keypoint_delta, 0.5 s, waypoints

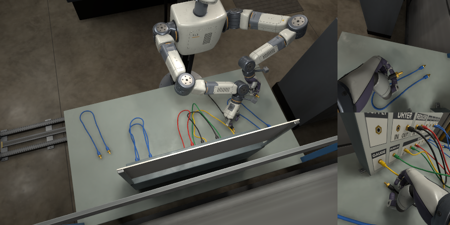R 417 1318 495, 31 89 -34, -74 0 -67, 15, tips 17 26 107, 17 68 107, 6 43 74, -10 41 66, -21 39 60. L 537 1254 641, 2 63 -78, -70 -55 -46, 3, tips 18 -34 106, 18 -58 108, 6 -45 62, -10 -43 55, -22 -42 51. Base. Camera 1350, 2 92 39, 100 -2 0

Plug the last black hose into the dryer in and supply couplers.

R506507496495501489481501492t500500500i500500500m500500500r500500500l500500500 L500500500503502502497498498t501492496i502511494m500500500r499500500l500500500 B500500500
